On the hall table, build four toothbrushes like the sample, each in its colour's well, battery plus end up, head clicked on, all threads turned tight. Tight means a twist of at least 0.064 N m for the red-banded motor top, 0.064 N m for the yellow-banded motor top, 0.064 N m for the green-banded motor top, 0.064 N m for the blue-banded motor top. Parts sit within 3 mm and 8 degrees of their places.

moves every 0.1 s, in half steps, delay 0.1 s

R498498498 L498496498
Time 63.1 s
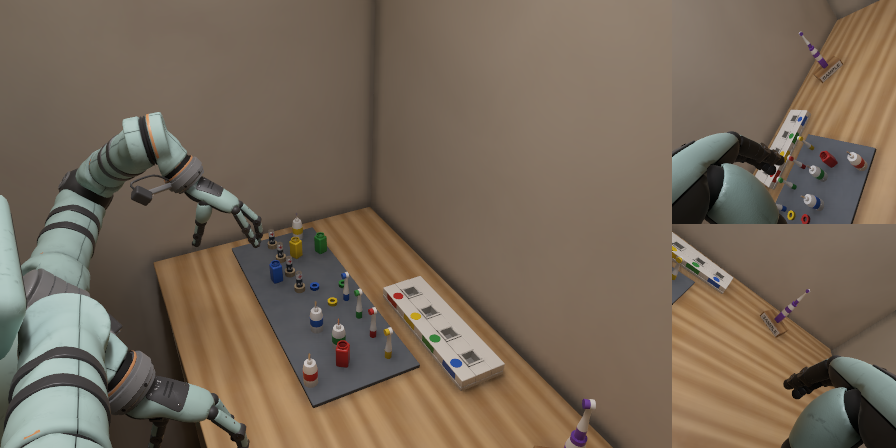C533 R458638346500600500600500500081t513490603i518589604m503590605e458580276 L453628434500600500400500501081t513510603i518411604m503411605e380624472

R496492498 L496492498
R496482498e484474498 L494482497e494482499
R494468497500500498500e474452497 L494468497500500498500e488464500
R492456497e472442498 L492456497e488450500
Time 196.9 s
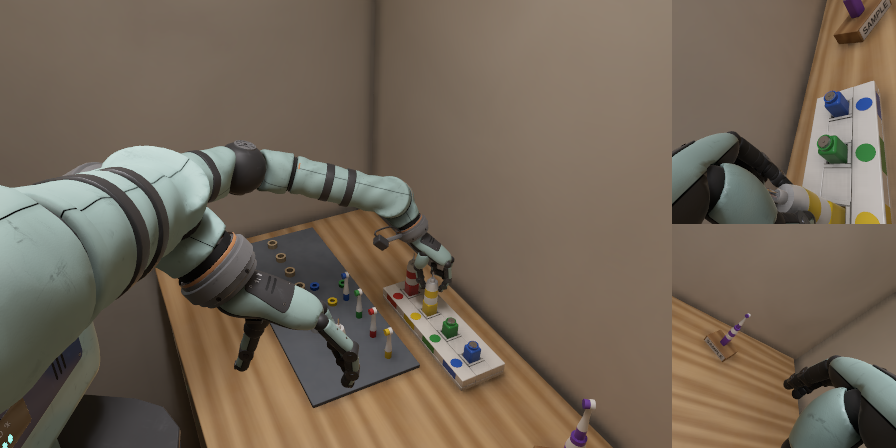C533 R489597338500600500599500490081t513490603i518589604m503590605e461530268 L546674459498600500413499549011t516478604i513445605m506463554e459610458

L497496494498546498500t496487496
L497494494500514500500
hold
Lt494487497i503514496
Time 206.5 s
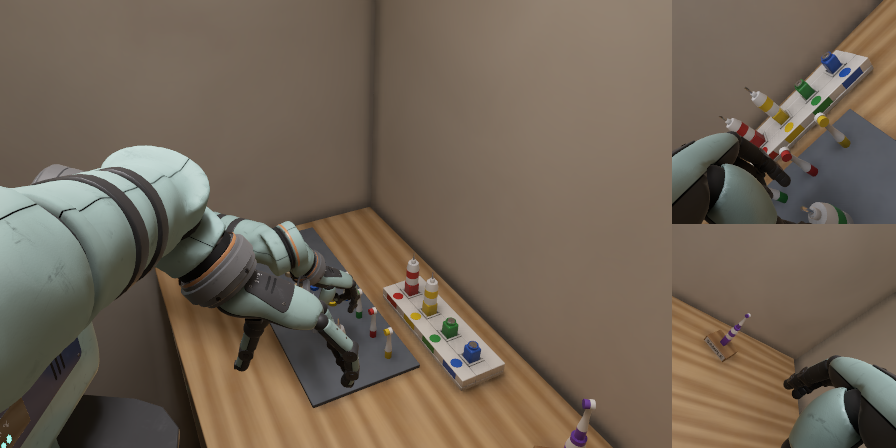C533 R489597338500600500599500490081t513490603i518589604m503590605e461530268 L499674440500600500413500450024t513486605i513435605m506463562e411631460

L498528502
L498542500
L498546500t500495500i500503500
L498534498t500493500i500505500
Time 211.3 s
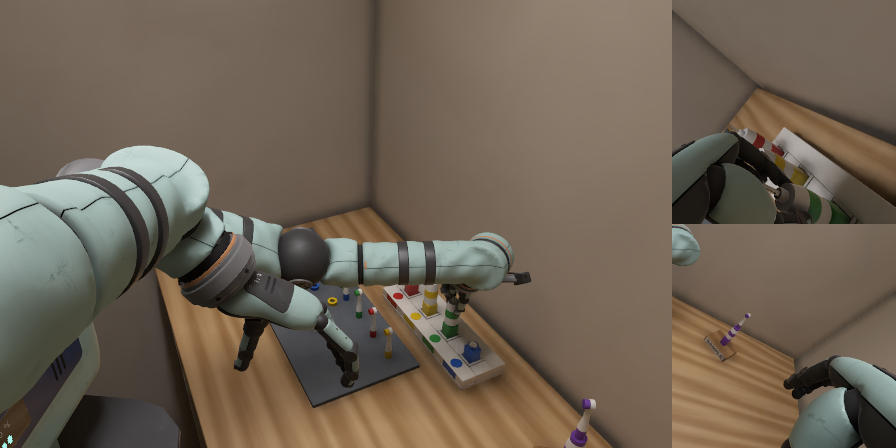C533 R489597337500600500599500490081t513490603i518589604m503590605e461530269 L553672443500600500526500403011t513477604i513444605m506462553e484624416

hold
hold
L500498502500542500500
L500498502500586500500e432556576
L494498499500602500500
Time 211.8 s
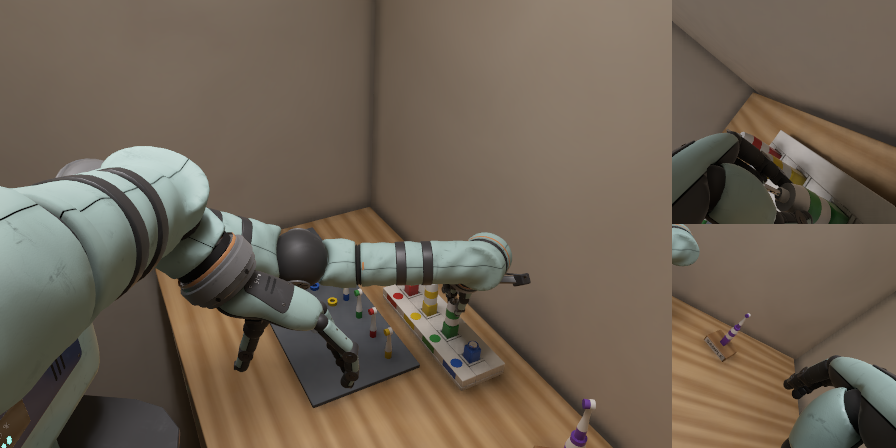C533 R489597337500600500599500490081t513490603i518589604m503590605e461530269 L554672443500600500505500400011t513476604i513443605m506462553e477630424

L494498499500604500500
L498498500500604502500
L498498498500604502500e445476582
L498498498498604500500
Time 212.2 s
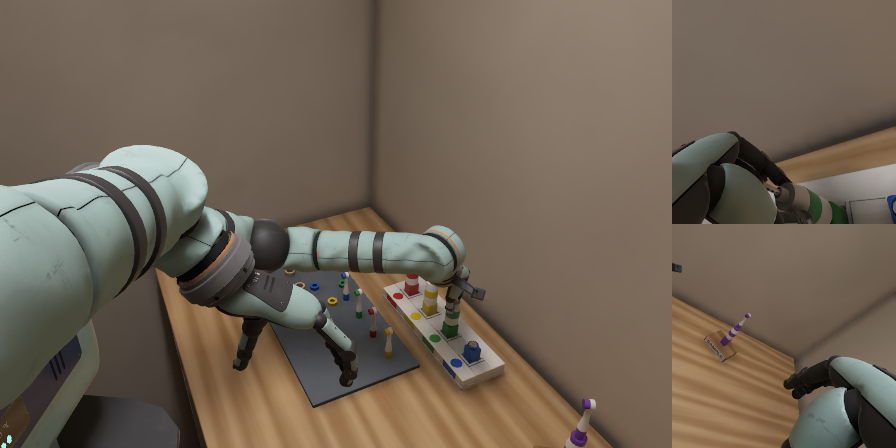C533 R489597338500600500599500490081t513490603i518589604m503590605e461530268 L553673443499600501433500426011t513476604i513443605m506462553e463630443

L498498498498604500500
L498498498498604500500
L498496498498602500500
L498498500498602500500
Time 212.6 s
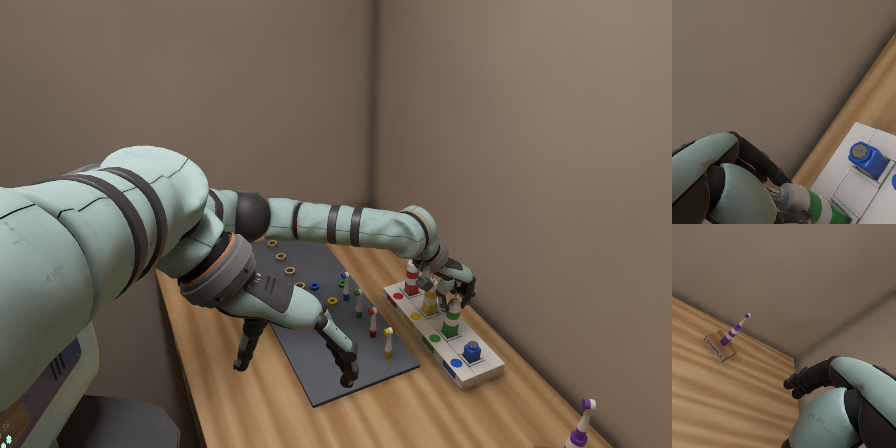C533 R489597338500600500599500490081t513490603i518589604m503590605e461530268 L553673443498600501400499494011t513476604i513443605m506462553e458624452

L500498500498602500500t500490498i501510498
L500496498498602500500t500497499i500503499
L499496496498596500500t500501500i500499500
L497496494498562498500t500501500
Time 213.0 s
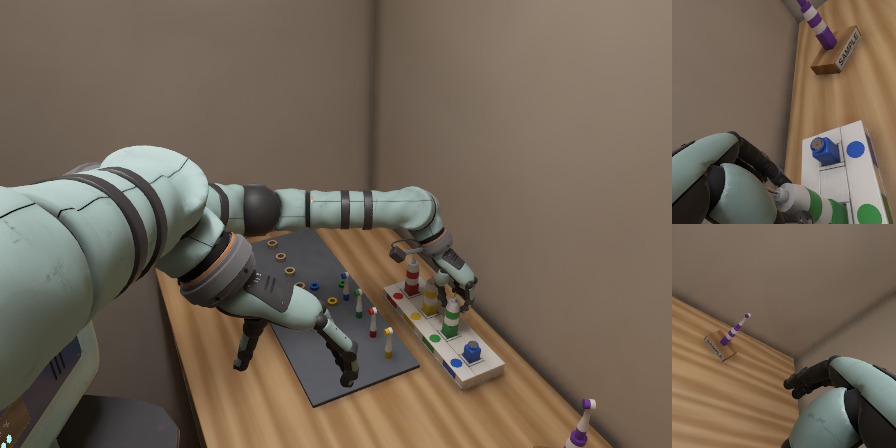C533 R489597338500600500599500490081t513490603i518589604m503590605e461530268 L553673443499600501424499565012t514477604i513443605m506462553e469620444

L497496496500516500500t499501500i500498500
L496496500502460500500t499502500i500498500
L496496501502418500500t499503500i500496500
L494496499500400498500t500503500i500498500
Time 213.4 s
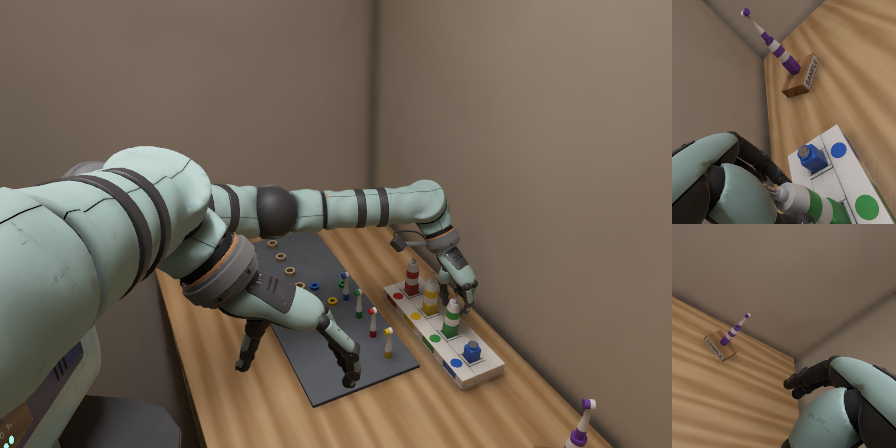C533 R489597337500600500599500490081t513490603i518589604m503590605e461530268 L553673443499600501421498561016t513480604i513440605m506462553e463622449

L497496496500398498500t500503500m500500501e458506529
L499496494498398498500m500501504
L500496496498398498500t500502500i500499500m500501506
L500496498500398498500
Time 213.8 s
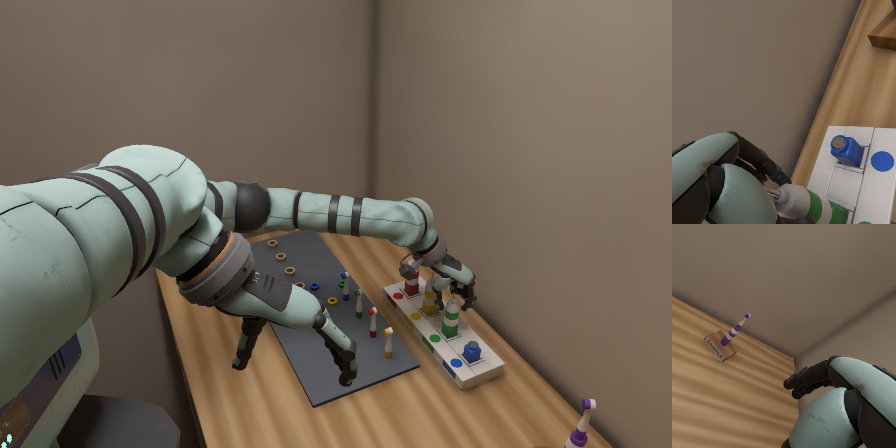C533 R489597338500600500599500490081t513490603i518589604m503590605e461530268 L553673443499600500401499489019t513483604i513439605m506463556e458624452

L500496502502396498500
L498496502502396500500
L496496500502396500500
L496496500502396500500
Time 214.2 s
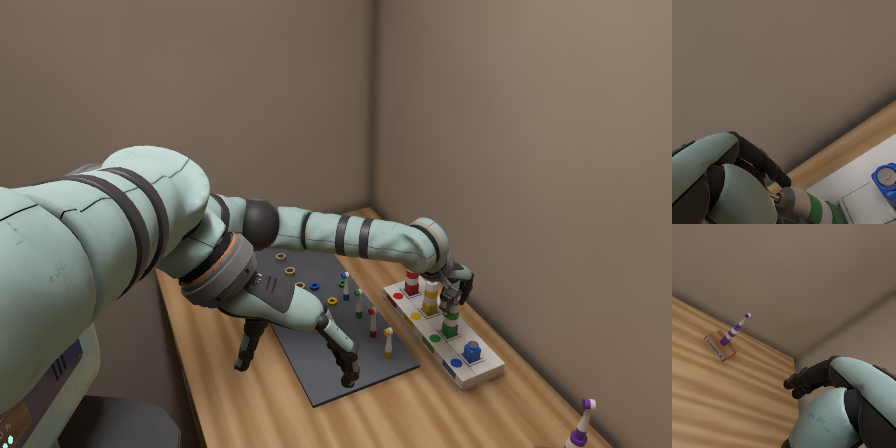C533 R489597338500600500599500490081t513490603i518589604m503590605e461530268 L553673443500600499437499423020t513484604i513438605m506463559e466630440

L496496498502398500500t499497500i500502500m500500503
L496498498502398502500t499495500i500504500
L495500495502404502500t500495500
L493498493502440502500t500496500i500504500
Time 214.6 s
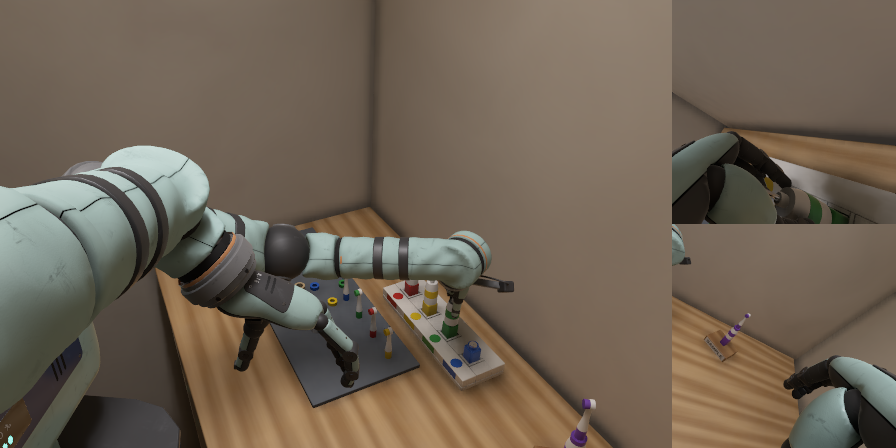C533 R489597337500600500599500490081t513490603i518589604m503590605e461530268 L554673444501600500509500400016t512481604i513440605m506463562e482625420

L493496495500486502500t500496500i500504500
L494496499500540502500t500501500i500502500
L494496499500582500500t501496499i501503499e438542575
L494498497500600500500t501491498i501508498m500500498
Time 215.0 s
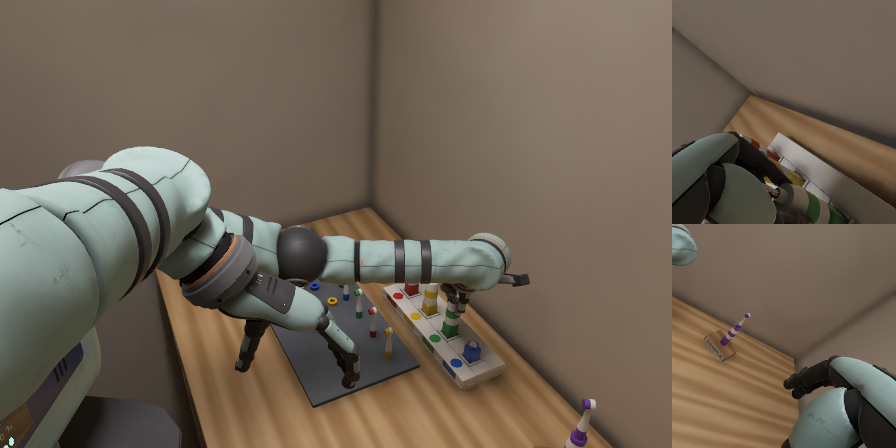C533 R489597337500600500599500490081t513490603i518589604m503590605e461530269 L554673443500600501504501400014t513479605i513442605m506463562e476629426

L496498498500602502500t501486496i502512497m500500497
L499498496500602502500
L499496496498604502500m500500497
L498496498498604502500i501512497
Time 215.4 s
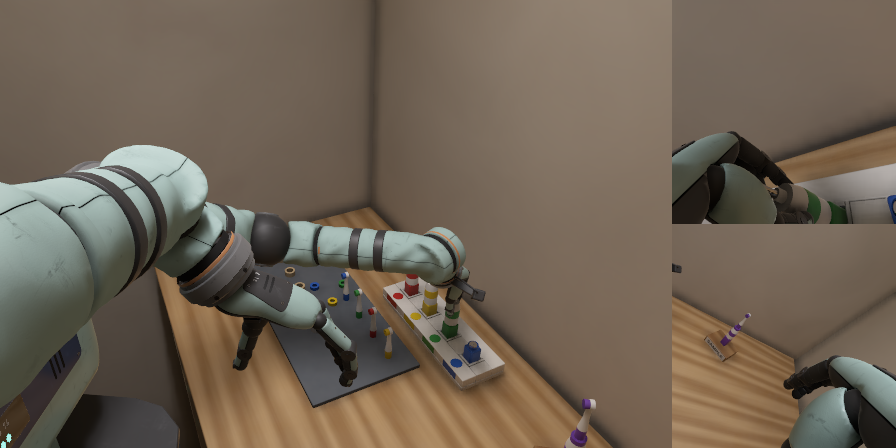C533 R489597338500600500599500490081t513490603i518589604m503590605e461530268 L553673443499600501433500425011t514477604i513443605m506463559e463628444

L498496498498604500500t500488497m500500497
L498496498498604500500
L498494500498602500500
L498494502498602500500m500500497
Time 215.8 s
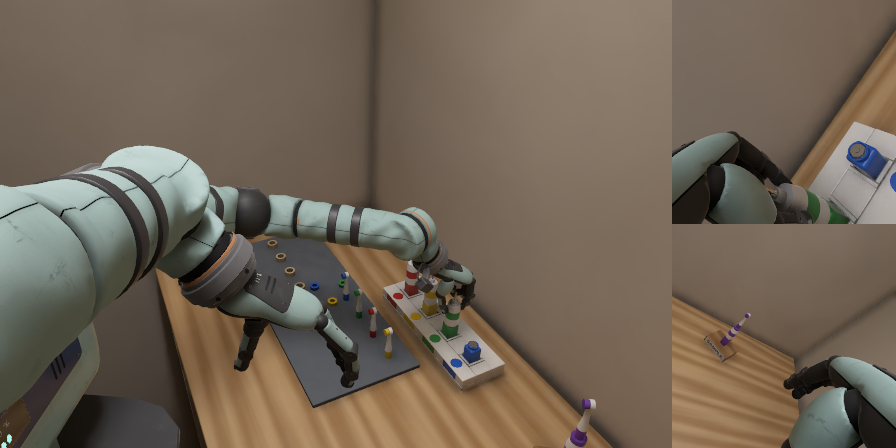C533 R489597338500600500599500490081t513490603i518589604m503590605e461530268 L553673442499600501400499494011t514477604i513444605m506463557e458622453

L500494502498602500500t500491498i502509498m500500498
L502496500498602500500t500497499i501503499m499500500
L500496498498596500500t500501500i500499500m500500502
L497494496498560500500
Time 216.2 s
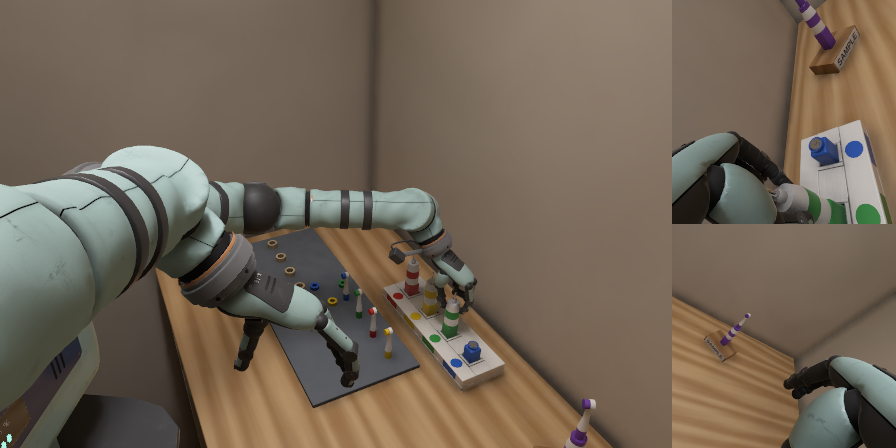C533 R489597338500600500599500490081t513490603i518589604m503590605e461530268 L553673443499600501424499565012t514478604i513443605m505463555e469620444

L497494494500520500500t499501500i499498500
Lt499502500i500498500
Lt499504500i500496500
L496496500i500498500
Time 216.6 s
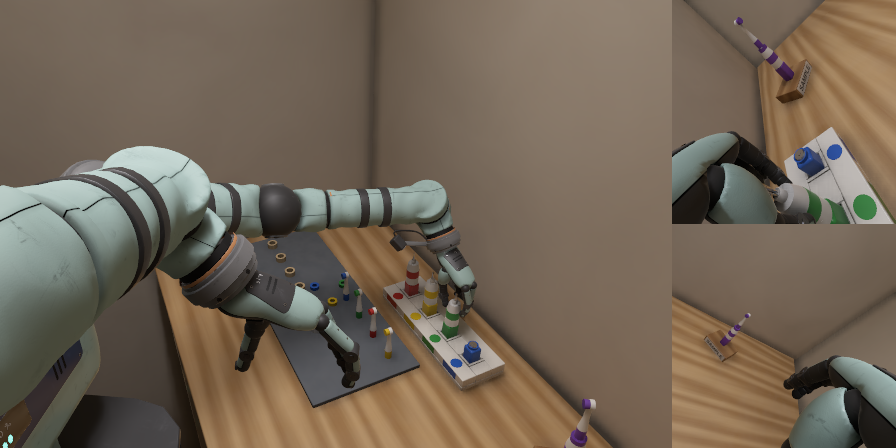C533 R489597338500600500599500490081t513490603i518589604m503590605e461530268 L553673442500600500437500578016t514480604i513441605m506463557e472618443

Lt500502500
Lt500501500m500500501
L498496500502478500500t499501500i500499500m500500503
L498496502502436500500m500500504
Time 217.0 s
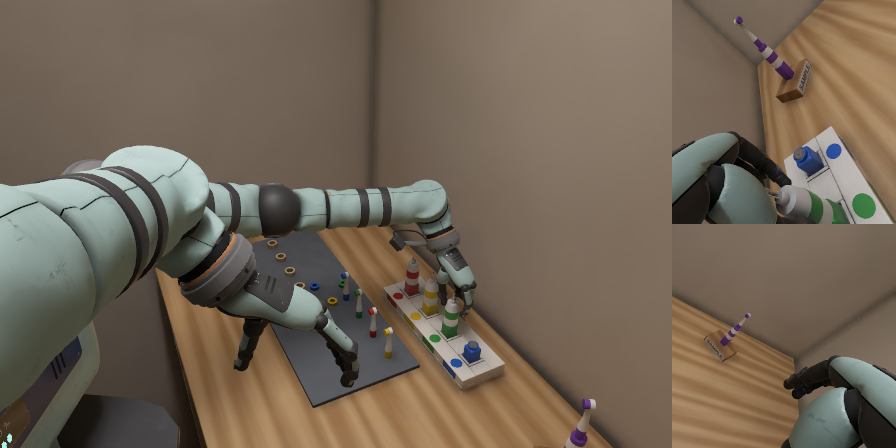C533 R489597337500600500599500490081t513490603i518589604m503590605e461530268 L554673443499600501435499576019t514483604i513439605m506463557e470619444

L496494500500408498500
L494494497498400498500m500500502
L497496496498398498500m500500502
L499496496500398498500
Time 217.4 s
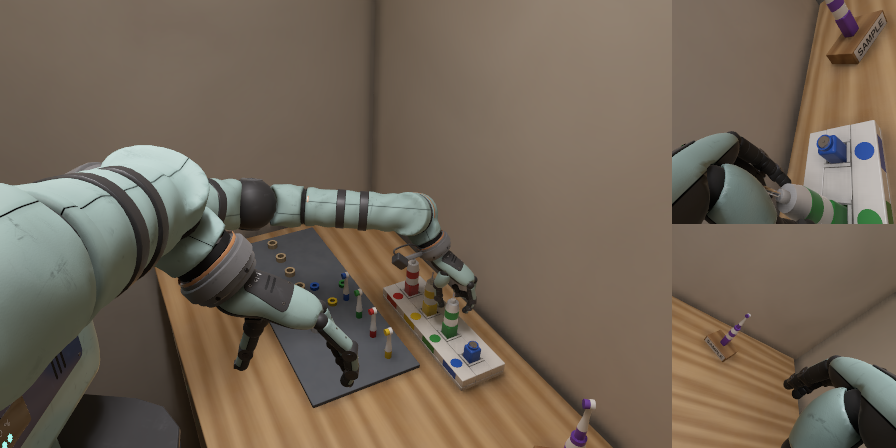C533 R488597338500600500599500490081t513490603i518589604m503590605e461530268 L553673443498600501402498518020t513483604i513438605m506463561e458620454

L500496498500398498500
L500496500500396498500
L498496500502396498500
L496496500502396500500
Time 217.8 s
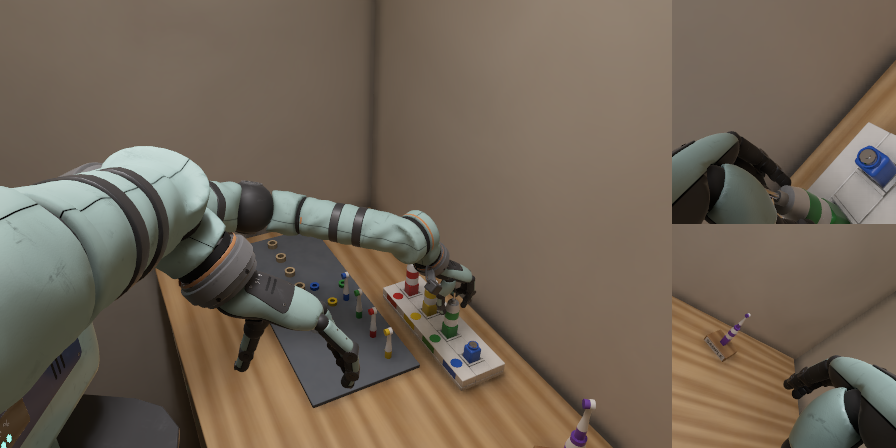C533 R489597337500600500599500490081t513490603i518589604m503590605e461530268 L553673443499600500417499444020t513483604i513438605m506463562e462624447

L496496500502396500500
L496496500502398500500
L496498498502398502500t500495500i500504500
L496498498502396502500
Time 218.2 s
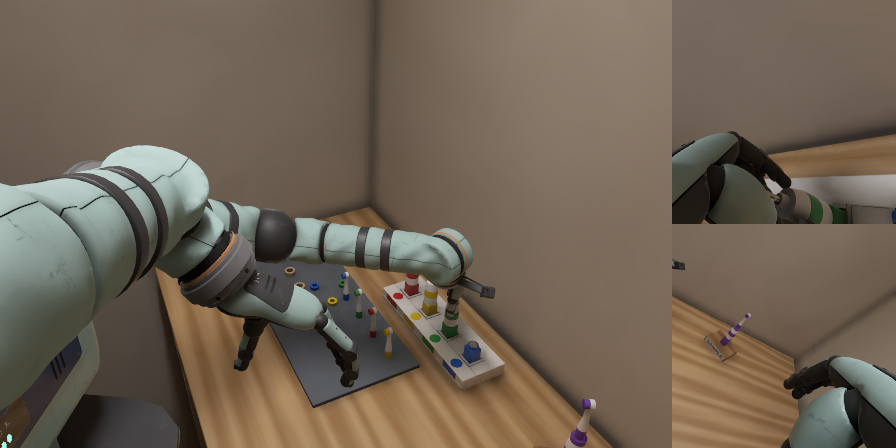C533 R489597338500600500599500490081t513490603i518589604m503590605e461530269 L553673444501600500480500402020t513483604i513438605m506463562e476627430

L495498493502420502500i500504500
L493498493502462502500t500496500i500504500
L492496497500514502500t500496500i500504500
L494496499500564500500t500498500i500501500
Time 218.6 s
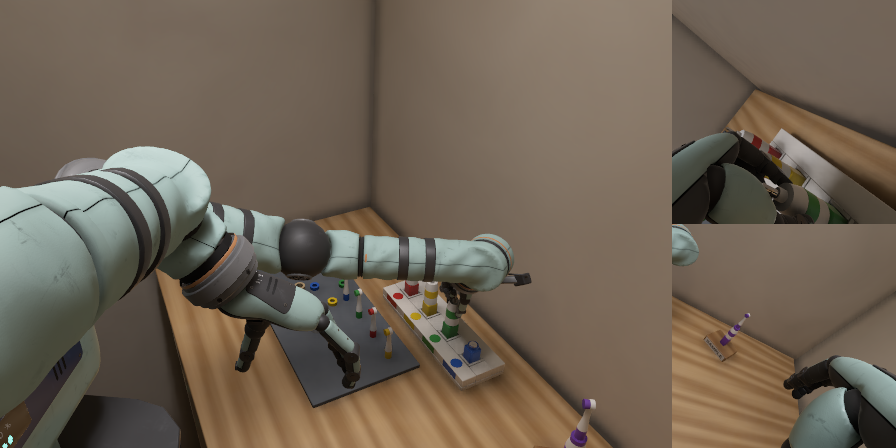C533 R489597337500600500599500490081t513490603i518589604m503590605e461530269 L554673443500600501524501403013t513479605i513442605m506463562e482623421

L496496500500592500500t501494498i501506498m500500498
L496496498500602502500t501489497i502511497m500500497e434512594
L496498498500604502500t501488496i502512496
L499498496498604502500t500487497i502512497m500500497
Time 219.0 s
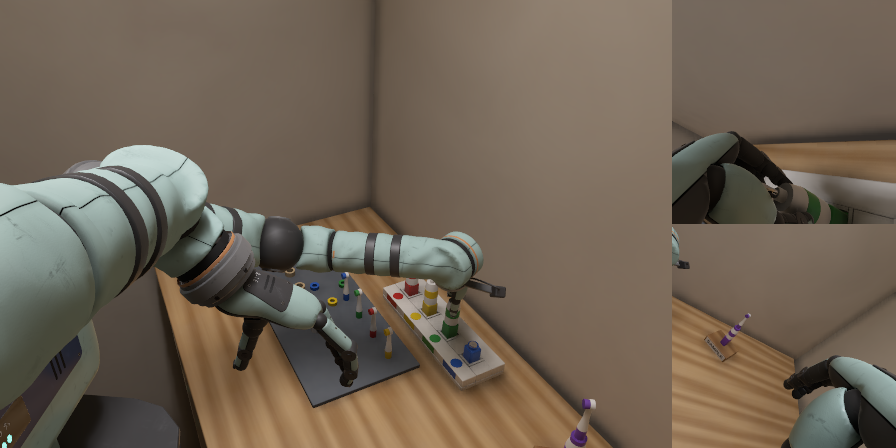C533 R489597338500600500599500490081t513490603i518589604m503590605e461530268 L553673443500600501457501410011t514477604i513443605m506463560e468628440

L499496496498604502500
L498494498498604500500m500500497
L498494498498604500500i501512497
L498496500498602500500
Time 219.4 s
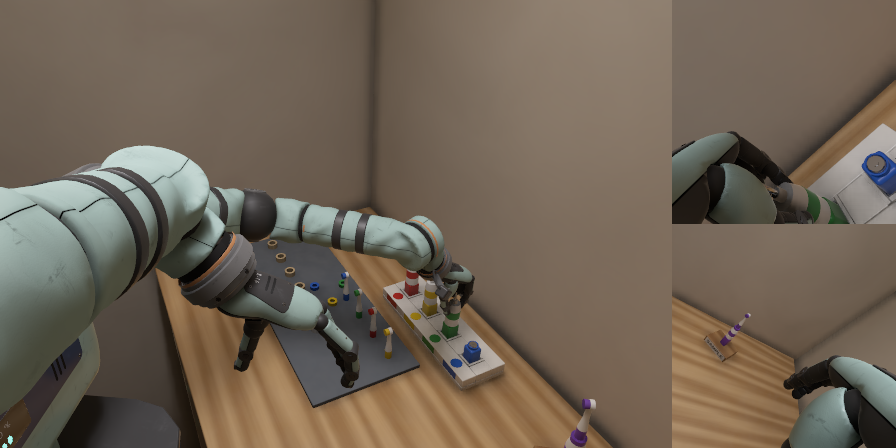C533 R489597337500600500599500490081t513490603i518589604m503590605e461530268 L553673443499600501406499466011t514477604i513443605m506463557e459622452

L498496502498602500500m500500497
L500494502498602500500
L502494500498602500500t500494499i501506499m500500499
L500496500498602500500t499500500i501500500m500500502
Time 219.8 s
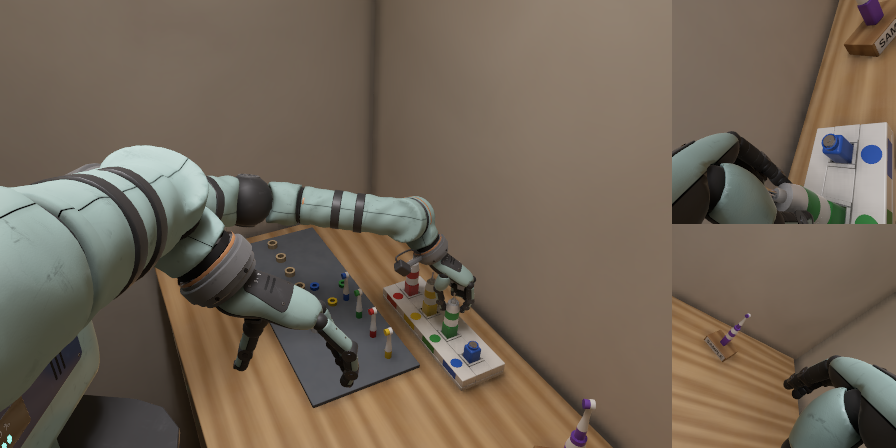C533 R489597338500600500599500490081t513490603i518589604m503590605e461530268 L553674443499600501409498541011t514477604i513443605m506463555e463620450

L499496496498580500500t499501500i500499500m500500502
L497494494500538500500t499501500i500498500
L496494498502486500500t500502500i500498500
L496496501502434500500t500502500i500497500
